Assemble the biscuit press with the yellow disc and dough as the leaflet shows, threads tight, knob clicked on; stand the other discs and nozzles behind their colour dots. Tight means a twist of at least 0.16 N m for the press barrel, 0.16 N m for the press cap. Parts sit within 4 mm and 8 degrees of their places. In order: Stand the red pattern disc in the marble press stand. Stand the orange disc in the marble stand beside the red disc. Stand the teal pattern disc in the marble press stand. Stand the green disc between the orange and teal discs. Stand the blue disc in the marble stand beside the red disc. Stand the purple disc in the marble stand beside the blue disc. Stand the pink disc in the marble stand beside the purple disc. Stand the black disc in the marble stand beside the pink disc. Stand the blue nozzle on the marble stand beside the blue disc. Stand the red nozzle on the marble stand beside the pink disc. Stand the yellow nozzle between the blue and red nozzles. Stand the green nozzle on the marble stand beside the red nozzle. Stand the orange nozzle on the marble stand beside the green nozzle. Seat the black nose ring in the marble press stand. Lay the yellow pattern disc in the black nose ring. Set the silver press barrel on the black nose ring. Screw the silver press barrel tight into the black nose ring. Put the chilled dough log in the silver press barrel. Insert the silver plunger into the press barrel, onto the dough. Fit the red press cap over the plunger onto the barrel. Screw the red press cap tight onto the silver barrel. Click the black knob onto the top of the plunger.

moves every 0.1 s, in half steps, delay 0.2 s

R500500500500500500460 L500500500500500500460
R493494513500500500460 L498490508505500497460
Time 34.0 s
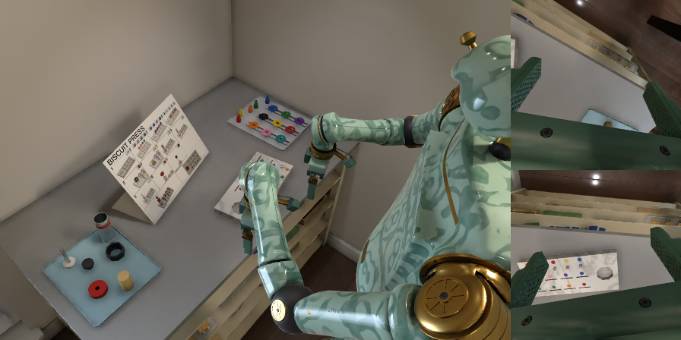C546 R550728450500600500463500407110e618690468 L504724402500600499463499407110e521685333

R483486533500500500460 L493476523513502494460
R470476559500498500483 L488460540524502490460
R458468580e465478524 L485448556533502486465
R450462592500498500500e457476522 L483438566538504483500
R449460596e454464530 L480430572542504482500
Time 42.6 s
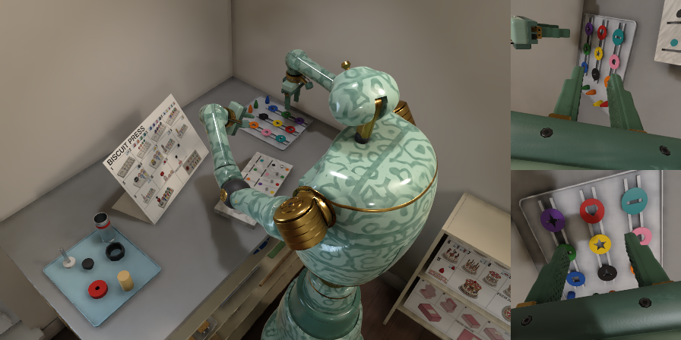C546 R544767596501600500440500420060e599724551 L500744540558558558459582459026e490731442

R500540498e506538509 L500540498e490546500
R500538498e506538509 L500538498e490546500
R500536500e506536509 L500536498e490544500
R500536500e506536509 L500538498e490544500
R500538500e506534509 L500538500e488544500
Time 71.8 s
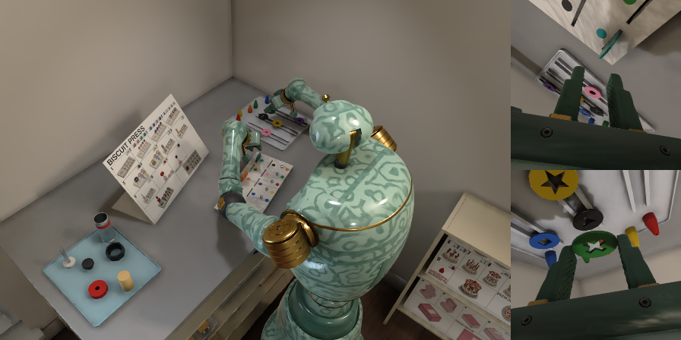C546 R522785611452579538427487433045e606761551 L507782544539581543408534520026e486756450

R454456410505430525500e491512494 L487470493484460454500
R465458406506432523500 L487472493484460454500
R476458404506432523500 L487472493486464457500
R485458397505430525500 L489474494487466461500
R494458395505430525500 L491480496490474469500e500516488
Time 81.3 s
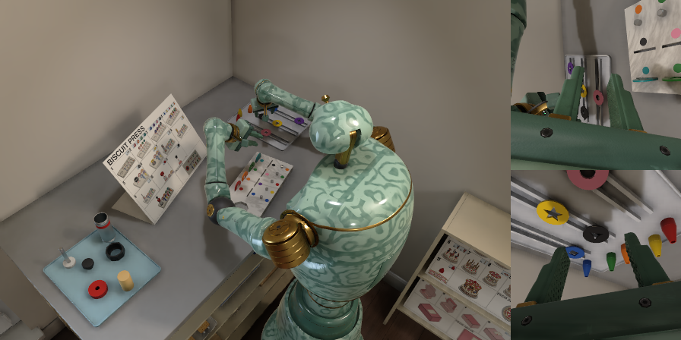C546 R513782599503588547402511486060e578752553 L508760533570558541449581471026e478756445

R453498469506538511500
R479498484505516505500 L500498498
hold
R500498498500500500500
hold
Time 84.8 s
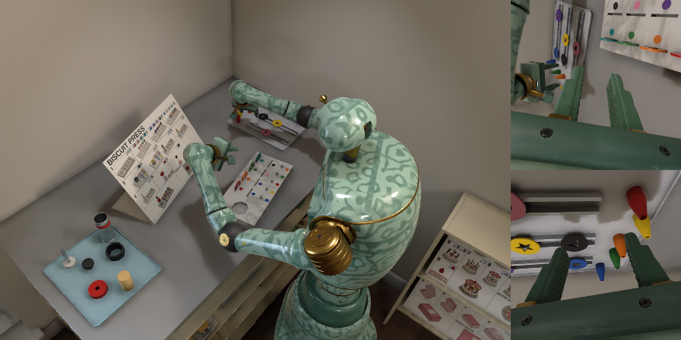C546 R502787610518587546407500537060e560755565 L486760515552558563464582455026e489756421

R588508582502524498500
R581508577502522500500
R560516556500516500500
R536522533500510500500
R516516513
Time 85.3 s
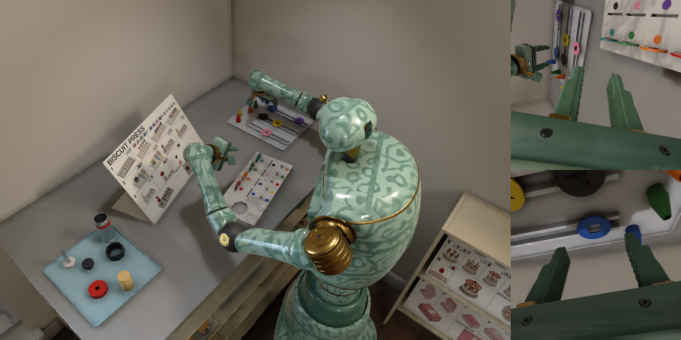C546 R525789632529587541418500557060e570751571 L486760515552558563464582455026e489756421

hold
R500498500
hold
hold
hold
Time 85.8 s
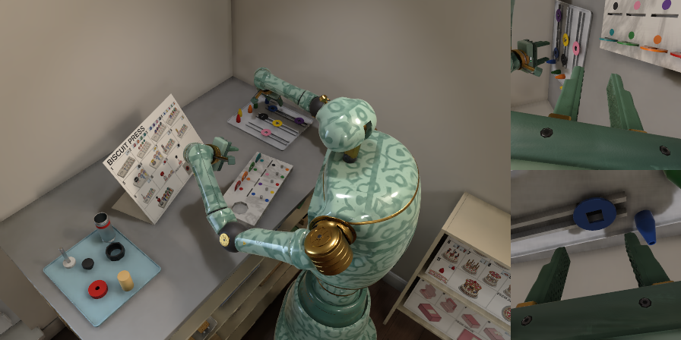C546 R530793637531587540421500561060e571750572 L486760515552558563464582455026e489756421

hold
R500498498
hold
R500498498
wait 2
R494518499500492500500
R488534498500484500500
R490542498500486500500
R496534499
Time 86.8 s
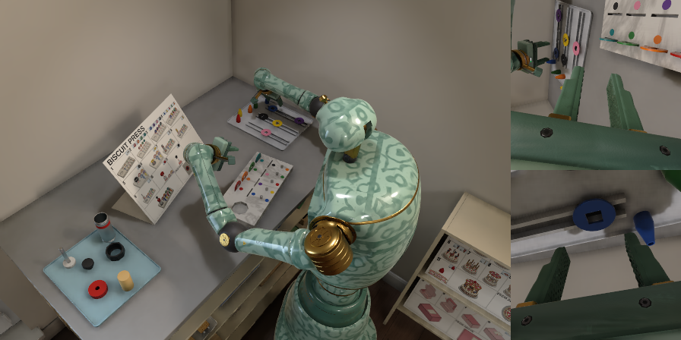C546 R529794636530587540419500559060e571751571 L486760515552558563464582455026e489756421

R500520500
hold
hold
hold
hold
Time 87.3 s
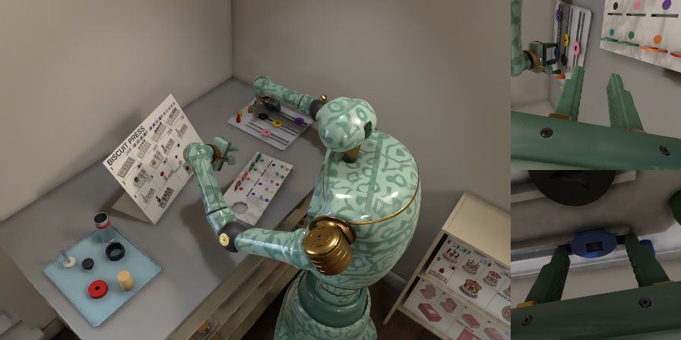C546 R528801636527587542416500554060e571753570 L486760515552558563464582455026e489756421

R500500498500500500481
hold
hold
hold
R500494500502498502500e509494506
R495470495502494502500e515488509
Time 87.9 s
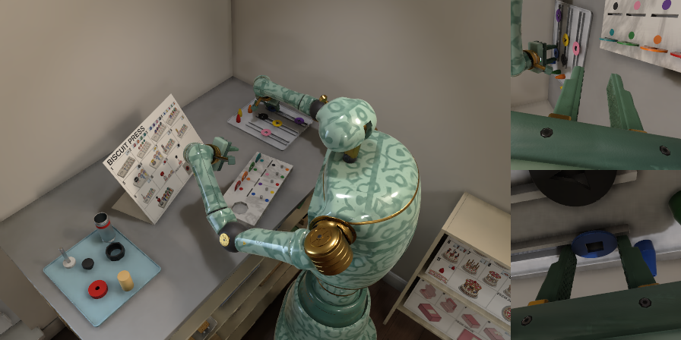C546 R528801636527587542416500554045e572753570 L486760515552558563464582455026e489756421

R488442488502488502500
R467420471505472507500
R446406453510454512500
R436402441511442514500
R434402432511436516500
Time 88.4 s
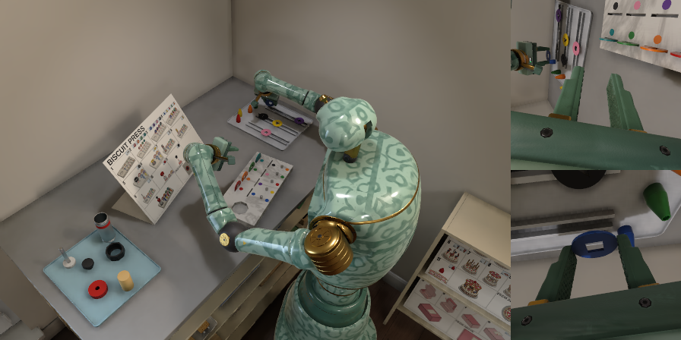C546 R524791633519586547410496544045e577750573 L486760515552558563464582455026e489756421

R432408428511434518500
R433414424511432518500
R436424418511430516500
R441430413513428519500
R448442411513428519500
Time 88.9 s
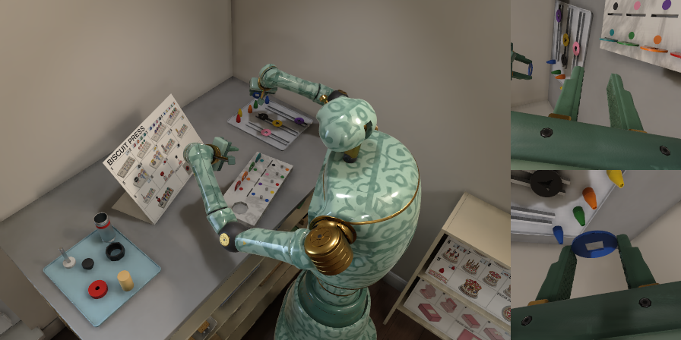C546 R506765613472579555404479482045e588745576 L486760515552558563464582455026e489756421

R451450407513428519500
R455462404513428519500
R462472401513428519500
R470480401513428519500
R475488397513428519500e520526490
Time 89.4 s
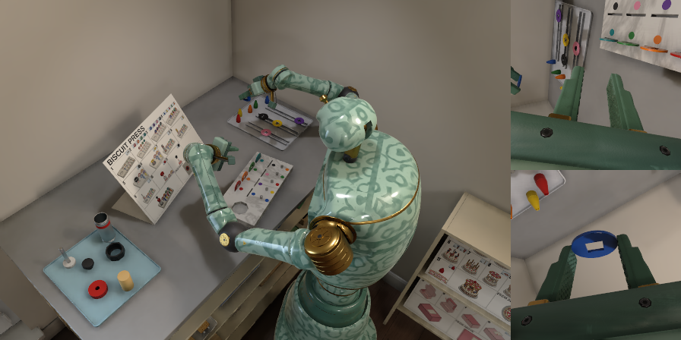C546 R493752589432566532438472426045e597742577 L486760515552558563464582455026e489756421

R481498397513428519500e513542484
R488508394511428518500e508548481
R494514393512428521500
R500522392512430521500
R507532391513430519500e486552477
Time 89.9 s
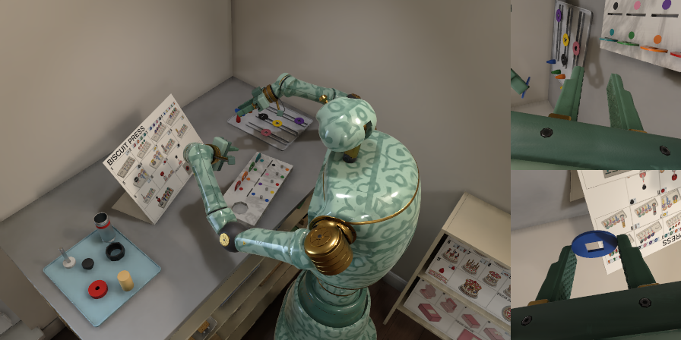C546 R488752562416553488500477403045e602748574 L486760515552558563464582455026e489756421

R511540390511428516500e477556473
R517544393511430516500
R519544400511436516500
R520540418510448514500
R515532442506462509500
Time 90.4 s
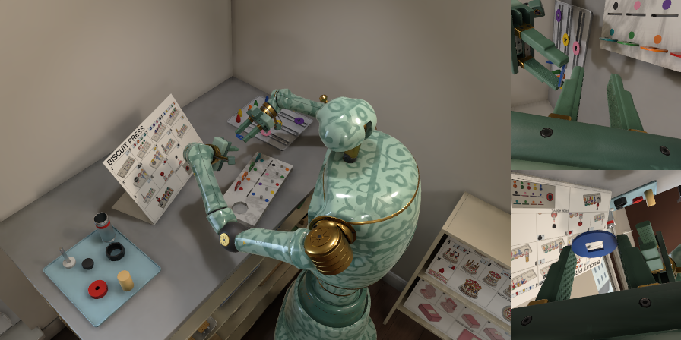C546 R491760536428544447555491417045e598761567 L486760515552558563463582455026e489756421

R508516471503480505500
R504506489
R502500498
hold
hold
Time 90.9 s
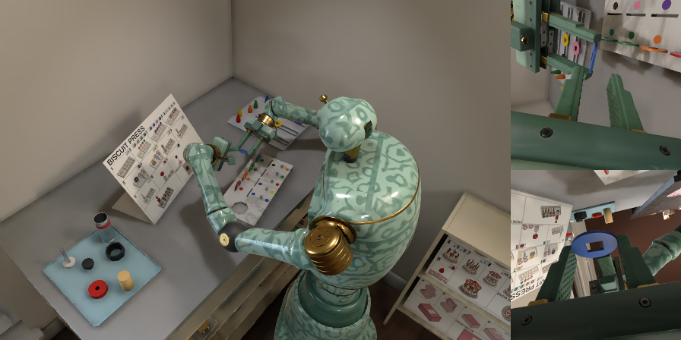C546 R494767523442542430577500436045e594767564 L486760515552558563464582455026e489756421

hold
hold
R502500500
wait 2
R500498500
hold
L507504505
L515514517
L523522529
L530524534
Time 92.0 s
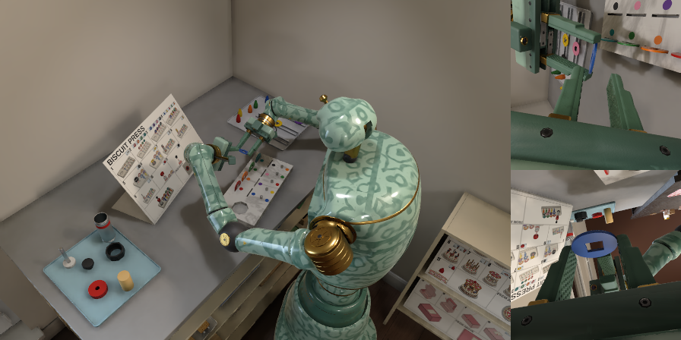C546 R494767524442542430577500436045e594767564 L487761515552558563463582455026e489756421

L528524532
L523522529
L517514520
L509506508
hold
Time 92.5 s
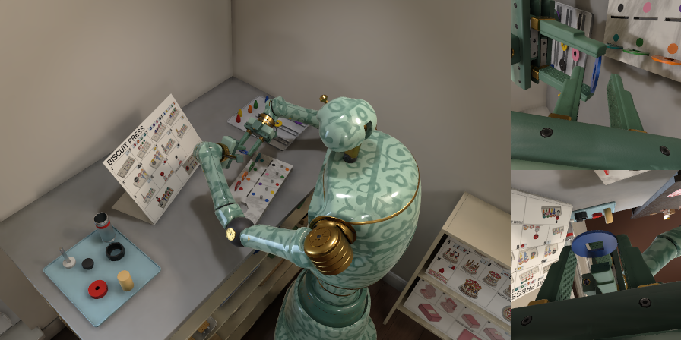C546 R494767524442542430577500436045e594767564 L493766523552558563463582455026e494758427

hold
hold
L502500500500500500474
hold
hold
hold
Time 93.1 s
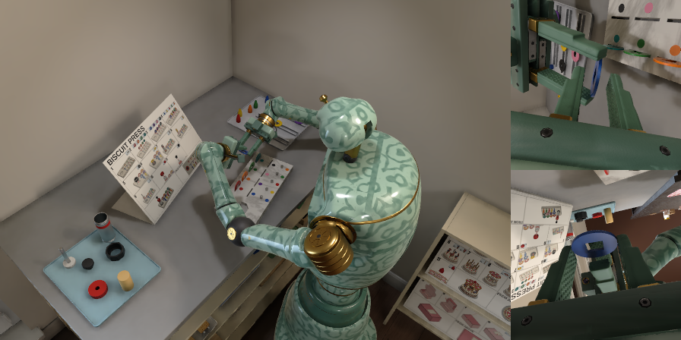C546 R494767524442542430577500436045e594767564 L494767524552558563463582455012e495758427

hold
hold
R500500500500500500515
hold
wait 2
R511494508 L494492487500502502500
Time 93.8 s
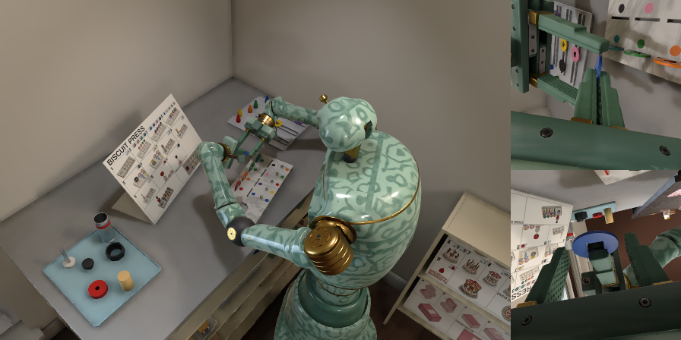C546 R494767524442542430577500436060e594767564 L494768524552558563464582455002e495758427

R524484525502500498500 L482478466500508508500
R536488535511504488500 L486482455502524523500
R541506532523508474500 L503500454503544539500
R540522526532512461500 L518518459502558553500
R537530519537514458500e497424538 L522524459501562557500
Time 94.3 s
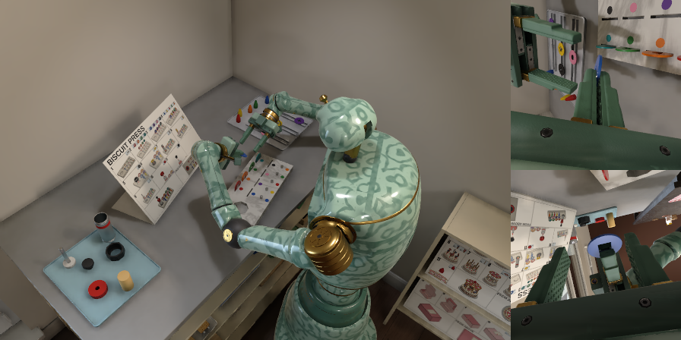C546 R499766529443550434575499434060e598762567 L492765518552563558449577461002e491756425

R535532517539514457500e480438529 L520526459501564557500
R535532517537514454500e467454522 L518524461501564557500
R537530519537514454500e457472514 L517522463501564557500e500498502
R539532520537514456500 L517522463501562557500e500506498
R537528517539514457500 L517534467502558553500
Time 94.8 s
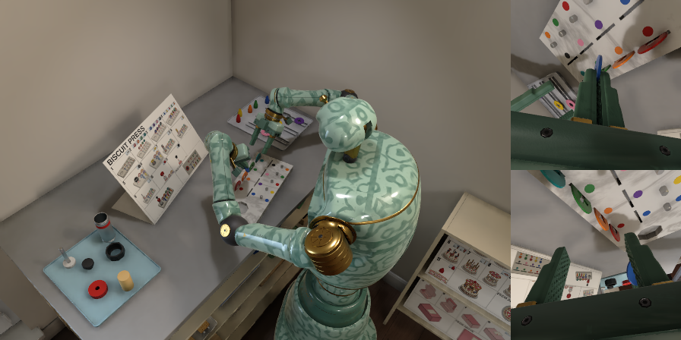C546 R509774534464585463565495424060e597745576 L497771507538586533408539504002e489753425

R536526515537514458500 L514552470501552547500
R530520512532512463500 L510564480502538533500
R523514508524508472500 L504564491501518516500
R515508505516504483500 L502550498
L502524498
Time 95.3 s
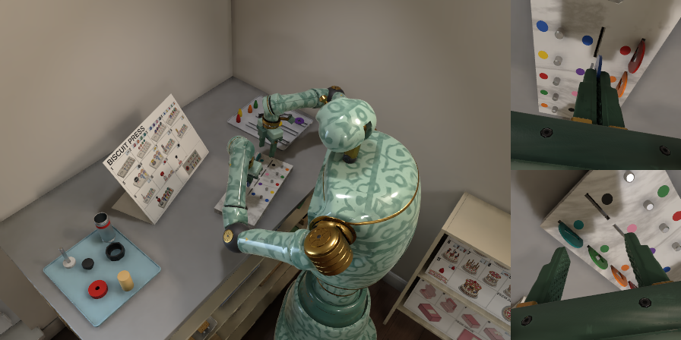C546 R518781539494600495554499416060e583742577 L500783500513596523411501546002e491759422

Le508508500
hold
R500500500
L500500500
L500506500
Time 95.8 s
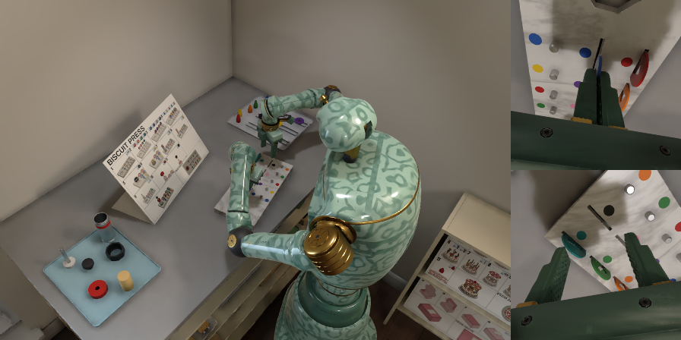C546 R519782540499600500553500415060e580741577 L500788500512597522411500546002e495764421

L500514500
L500518500
L500516500
L500512500
hold
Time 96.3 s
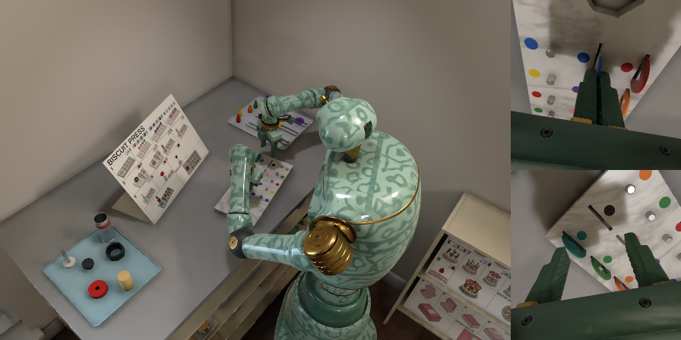C546 R519782540499600500553500415060e580741577 L500791500512597522411501546002e496765421

L500502500
L502502498
L502508498
L500518498
L500518500
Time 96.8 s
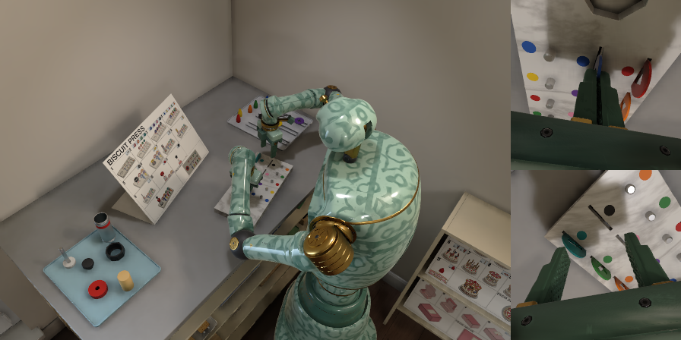C546 R519782540499600500553500415060e580741577 L500793500512597522411501546002e496766421

hold
hold
R500498500500500498495 L500502500500500500524
hold
hold
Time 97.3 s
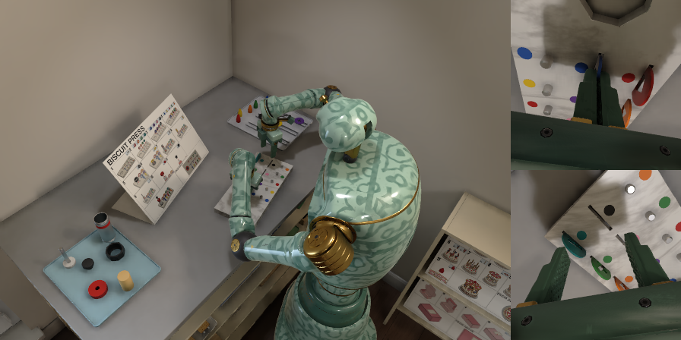C546 R519782540499600500553500415060e580741577 L500796500512597522411501546002e498768420

R502500498
R502500500500504502500 L502494500
R497504516503518505500 L502476500
R491506535507538507500 L500456500500498498500
R485510556510558512500 L491446506502484488500e482472509
